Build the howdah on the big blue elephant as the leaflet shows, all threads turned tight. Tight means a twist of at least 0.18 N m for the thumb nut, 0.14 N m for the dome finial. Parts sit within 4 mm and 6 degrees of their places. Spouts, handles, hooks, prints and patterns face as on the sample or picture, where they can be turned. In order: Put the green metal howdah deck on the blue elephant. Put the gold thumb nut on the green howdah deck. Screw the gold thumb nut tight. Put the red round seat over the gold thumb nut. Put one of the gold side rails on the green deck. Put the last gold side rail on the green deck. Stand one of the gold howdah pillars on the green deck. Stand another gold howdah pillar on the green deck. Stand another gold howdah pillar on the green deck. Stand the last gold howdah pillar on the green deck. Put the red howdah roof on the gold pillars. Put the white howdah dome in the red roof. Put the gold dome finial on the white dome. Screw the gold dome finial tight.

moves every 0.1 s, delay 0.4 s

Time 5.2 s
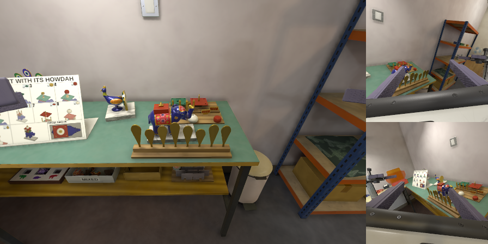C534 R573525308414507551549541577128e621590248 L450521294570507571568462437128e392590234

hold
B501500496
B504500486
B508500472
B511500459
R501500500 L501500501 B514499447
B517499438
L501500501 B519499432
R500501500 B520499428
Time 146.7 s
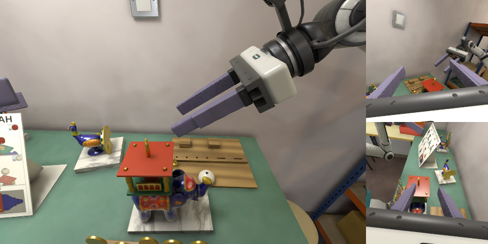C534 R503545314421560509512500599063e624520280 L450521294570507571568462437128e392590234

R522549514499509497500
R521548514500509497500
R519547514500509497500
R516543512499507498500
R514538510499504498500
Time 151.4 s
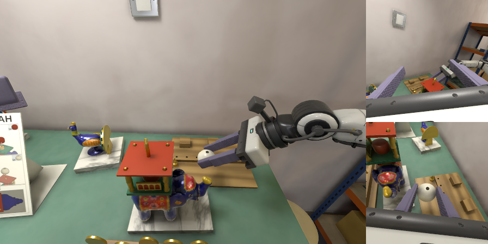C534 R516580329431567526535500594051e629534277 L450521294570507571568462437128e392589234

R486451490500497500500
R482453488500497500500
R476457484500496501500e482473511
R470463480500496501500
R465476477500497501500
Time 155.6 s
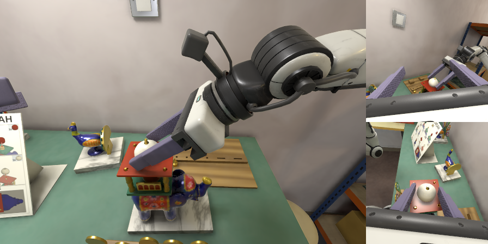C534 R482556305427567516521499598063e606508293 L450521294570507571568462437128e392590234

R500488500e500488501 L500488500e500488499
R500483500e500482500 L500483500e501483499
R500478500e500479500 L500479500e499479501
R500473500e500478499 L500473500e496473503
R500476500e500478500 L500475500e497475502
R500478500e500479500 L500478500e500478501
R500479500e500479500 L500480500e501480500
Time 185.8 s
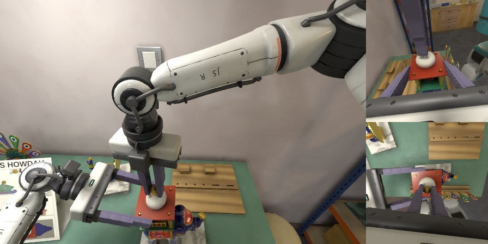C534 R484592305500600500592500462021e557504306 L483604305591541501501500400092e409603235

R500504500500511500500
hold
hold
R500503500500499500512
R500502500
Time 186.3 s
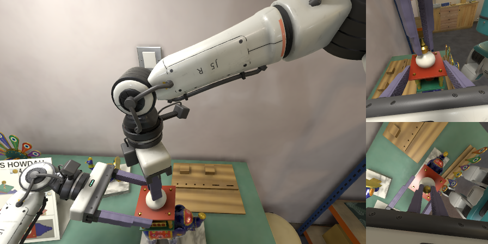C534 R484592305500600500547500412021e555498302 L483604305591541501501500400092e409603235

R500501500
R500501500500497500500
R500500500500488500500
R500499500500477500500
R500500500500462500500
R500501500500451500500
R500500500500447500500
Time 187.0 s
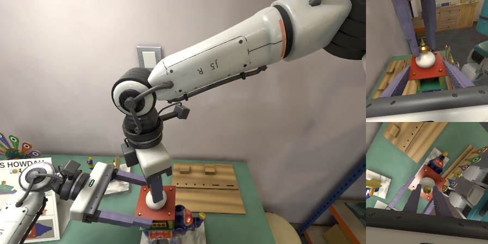C534 R484592305500600500554500416033e555499302 L483604305591541501501500400092e409603235

R500500500500446500500
R500500500500446500500
R500500500500446500500
R500500500500446500500e502510505
R500500500500446500500
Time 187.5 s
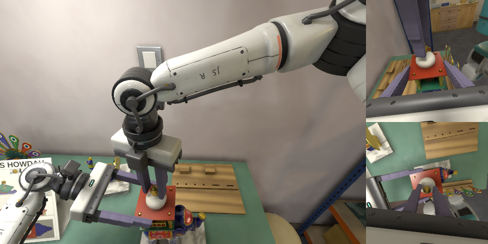C534 R484592305500600500599500487033e557506307 L483604305591541501501500400092e409603235

R500500500500446500500
R500501500500446500500
R500501500500446500500
R500500499500446500500e501508503
R500500500500446500500
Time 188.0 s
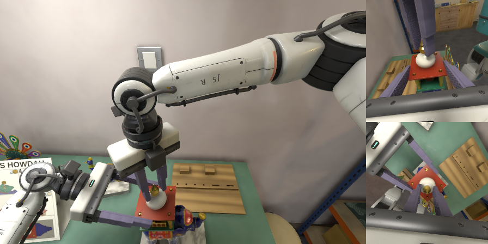C534 R484592305500600500564500577033e558513310 L483604305591541501501500400092e409603235

R500500500500446500500
R500500500500446500500
R501500500500446500500
R500500500500446500500
R500501500499446500500e500505501
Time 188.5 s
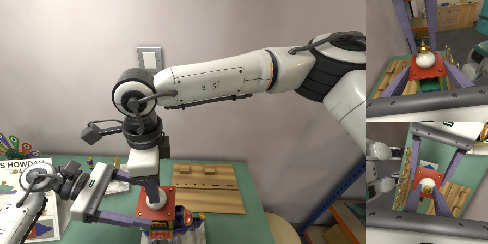C534 R484592305500600500468500595033e559518312 L483604305591541501501500400092e409603235

R499500500500446500500
R500500500500446500500
R500500500500446500500
R500500501500446500500
R500500500500446500500
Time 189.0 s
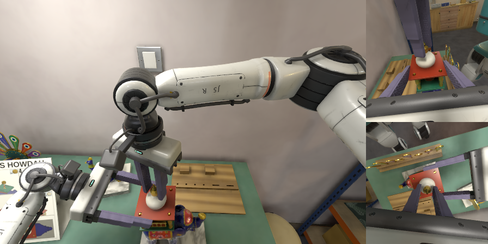C534 R484592305500600500403500523033e559522313 L483604305591541501501500400092e409603235

R500500500500446500500
R500500500500446500500
R500500500501449500500e498501500
R500500500501468500500
R500500499
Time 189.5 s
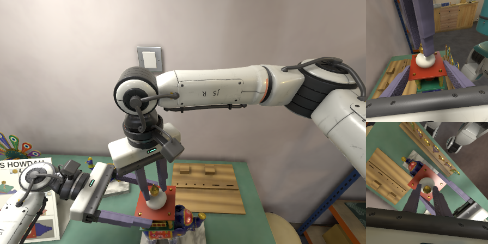C534 R484592305500600500429500429033e559527314 L483604305591541501501500400092e409603235

R500500500500498500500
hold
hold
R500500500500501500467
hold
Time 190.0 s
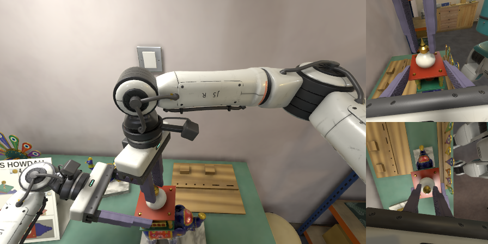C534 R484591305500600500471500404033e559528314 L483604305591541501501500400092e409603235

hold
hold
hold
hold
hold
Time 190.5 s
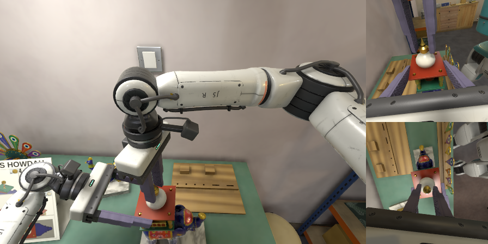C534 R484591305500600500470500404030e559528314 L483604305591541501501500400092e409603235

hold
R500500500500502500500
R500500500500511500500
R500500500500523500500
R500500500500537500500
R500500500500548500500
R500500500500553500500
R500501500500554500500
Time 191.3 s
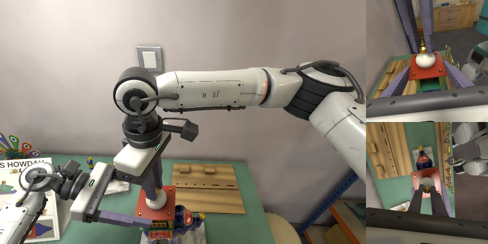C534 R484591305500600500459500409021e559527314 L483604305591541501501500400092e409603235

R500501500500554500500e500491498
R500501500500554500500
R500502500500555500500
R500502500500555500500
R500502500500554500500
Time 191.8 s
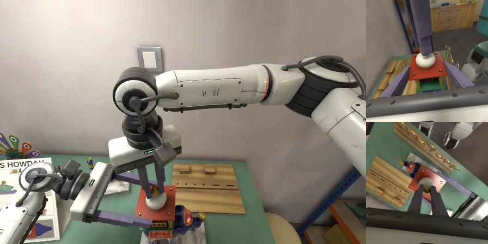C534 R484591305500600500403500477021e559524313 L483604305591541501501500400092e409603235

R500503500500554500500e500491498
R500503500500554500500
R500504500500554500500
R500504500500554500500
R500504500500554500500
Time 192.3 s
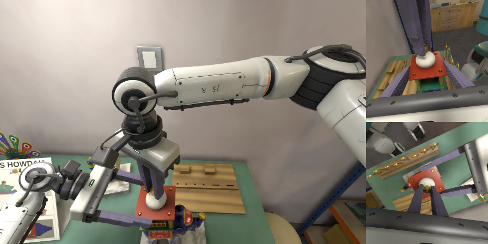C534 R484592305500600500429500571021e559520312 L483604305591541501501500400092e409603235

R500504500500554500500e499490496
R500504500500554500500e499489496
R500504500500554500500e499490496
R500504500500554500500e498490496
R500504500500555500500e498490496
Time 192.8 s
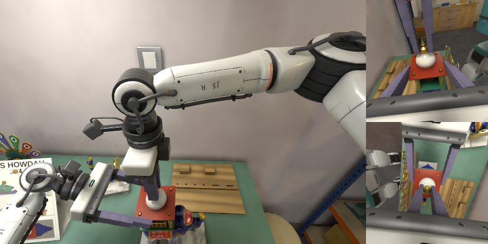C534 R484592305500600500523500597021e558515311 L483604305591541501501500400092e409603235

R500504500500555500500e497489495
R500504500500554500500
R500504500500554500500
R500504500500554500500
R500504500500554500500
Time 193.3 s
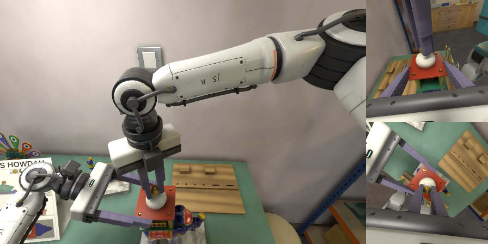C534 R484592305500600500595500531021e558509308 L483604305591541501501500400092e409603235

R500504500500554500500
R500504500500550500500
R500504500500531500500
R500504500500511500500
R500504500500502500500
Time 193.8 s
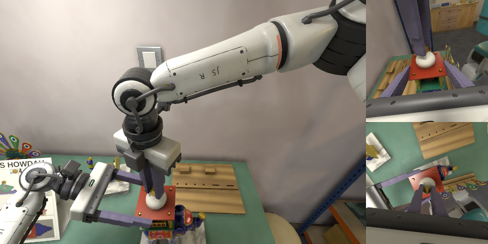C534 R484592305500600500577500436021e556502305 L483604305591541501501500400092e409603235

hold
R500504500500499500512
R500503500
R500502500
R500501500
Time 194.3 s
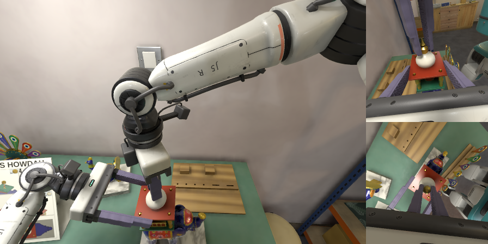C534 R484592305500600500546500411021e555500303 L483604305591541501501500400092e409603235

R500499499500498500500
R500498499500489500500
R500499500500476500500
R500500500500462500500
R500501500500452500500
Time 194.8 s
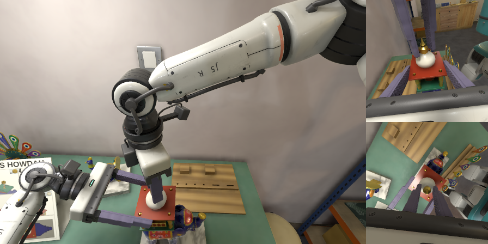C534 R484592305500600500548500412033e556500303 L483604305591541501501500400092e409603235

R500500500500447500500e503511506
R500500500500446500500
R500500500500446500500
R500500501500445500500
R500500501500445500500
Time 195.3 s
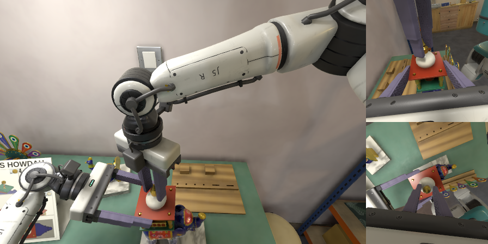C534 R484592305500600500594500466033e557505306 L483604305591541501501500400092e409603235

R500501500500446500500
R500501500500446500500e502509504
R500500499500446500500
R500500499500446500500
R500501500500446500500
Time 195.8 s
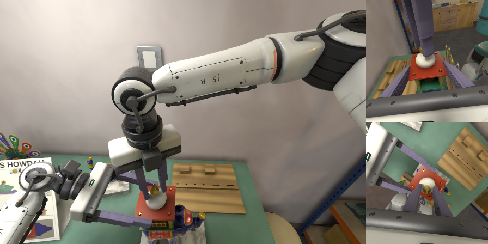C534 R484592305500600500578500563033e558512310 L483604305591541501501500400092e409603235

R500500500500446500500
R500500500500446500500
R500500500499445500500e501507502
R500500501499445500500
R500500500500446500500
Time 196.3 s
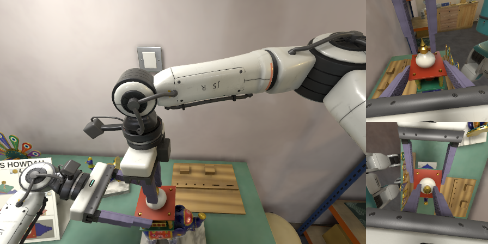C534 R484592305500600500488500599033e559518312 L483604305591541501501500400092e409603235

R500500500500446500500
R500500500500446500500
R500500500500446500500
R500500500500445500500e500504501
R500501500500445500500
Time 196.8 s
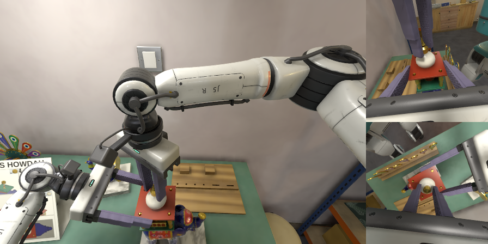C534 R484592305500600500409500541033e559523313 L483604305591541501501500400092e409603235

R500500500500446500500
R500500500500446500500
R500500500500446500500
R500500500500449500500
R500500500500468500500
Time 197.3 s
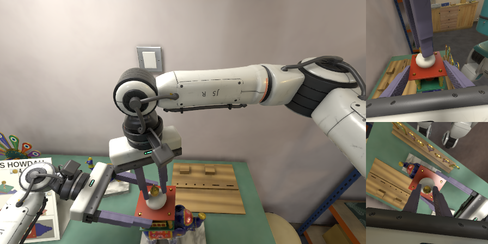C534 R484592305500600500417500444033e559527314 L483604305591541501501500400092e409603235

hold
hold
hold
R500500500500500500467
hold
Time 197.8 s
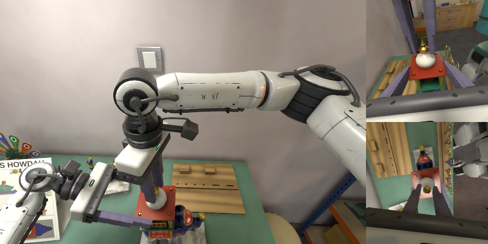C534 R484592305500600500472500404033e559529314 L483604305591541501501500400092e409603235

hold
hold
hold
hold
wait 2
R500500500500506500500
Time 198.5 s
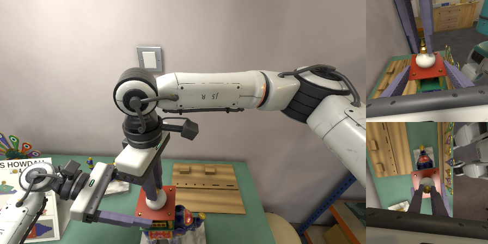C534 R484592305500600500472500404021e559529314 L483604305591541501501500400092e409603235

R500500500500516500500e500494499
R500500500500530500500
R500500500500543500500
R500500500500550500500
R500500500500552500500
R500501500500552500500
R500501500500553499500
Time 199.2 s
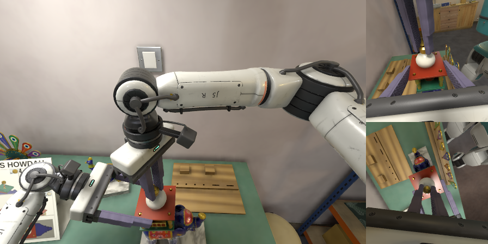C534 R484592305500600500435500424021e559527314 L483604305591541501501500400092e409603235

R500501500500553499500e499491498
R500502500500553500500
R500502500500553500500
R500503500500553500500
R500503500500553500500
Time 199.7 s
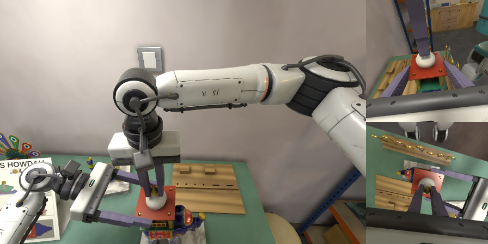C534 R484592305500600500401500512021e559524313 L483604305591540501501500400092e409603235

R500503500500552499500e499491498
R500504500500552500500
R500504500500553500500
R500504500500553500500
R500504500500553500500e499489496
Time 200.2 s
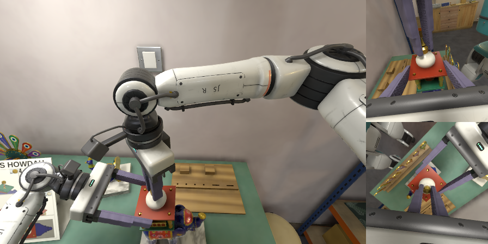C534 R484592305500600500456500590021e559520312 L483604305591541501501500400092e409603235

R500504500500553500500
R500504500500553500500
R501503500500553500500
R501503499499553500500
R500503499499554500500
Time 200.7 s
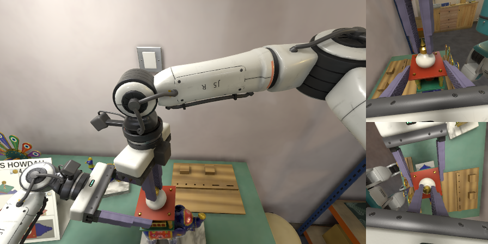C534 R484592305500600500550500586022e559514311 L483604305591541501501500400092e409603235

R500502500500554499500
R500502500500554499500e495485493
R500501500500554500500
R500501500500554500500
R500501500500554500500
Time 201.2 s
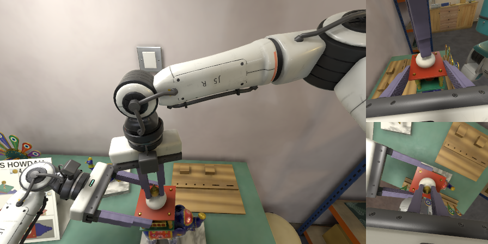C534 R484593305500600500600500506022e558510309 L483604305591540500500500400092e409603235

R500500500500542500500
R500500500500520500500
hold
hold
R500500500500501500515 L500500500500499500518
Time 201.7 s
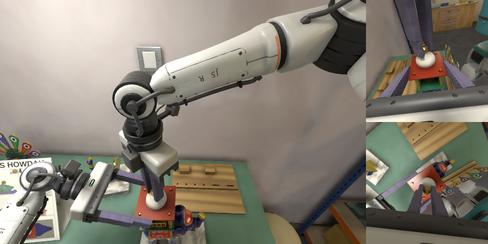C534 R484593305500600500564500423021e556502305 L483604305591541500500500400092e409603235

hold
hold
hold
hold
hold
hold
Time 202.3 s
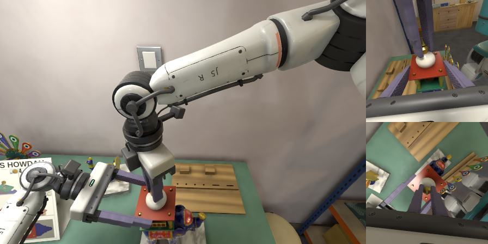C534 R484593305500600500561500421031e556502305 L483604305591541500500500400093e409603235

hold
R500492500 L493497501
R500483500 L486494501
R502474500 L478490500
R508470499 L472488499
R520474498 L468486496e487493497
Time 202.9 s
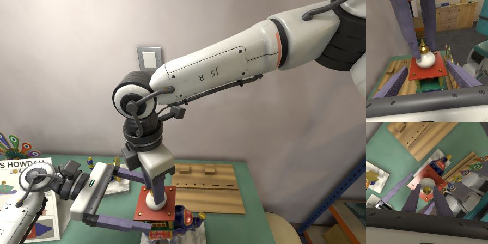C534 R484592305500600500560500420036e556502304 L482604305591541501501500400110e408603235

R533483496 L466486493
R537491496 L470488489
R534497497 L474491486
R529500498 L479493485
R524500498 L484495486
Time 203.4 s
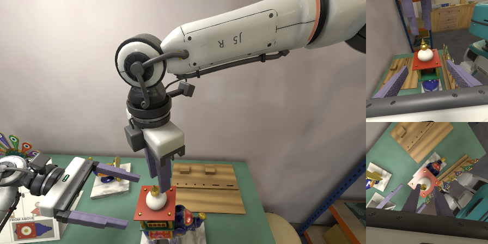C534 R493579304500600500560500420036e567496301 L466597303591541501501500400110e402599233

R519500498 L488497489
R513501498 L492497492
R506500499 L496498496
R502500500
hold
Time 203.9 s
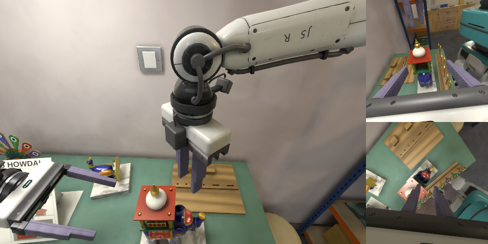C534 R507578303500600500560501420036e582497299 L455593296591541501501500400110e395596226

hold
hold
hold
hold
hold
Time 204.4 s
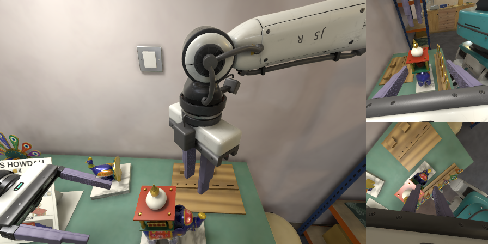C534 R509578303500600500560500420036e583497298 L455593295591541501501500400110e395596226

hold
hold
hold
hold
hold
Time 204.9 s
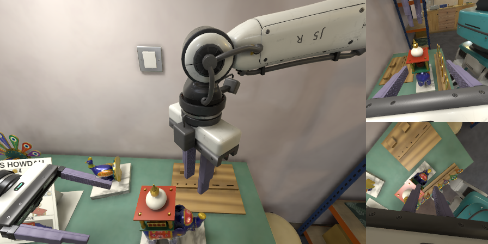C534 R509578303500600500560500420036e583497298 L455593295591541501501500400110e395596226

done
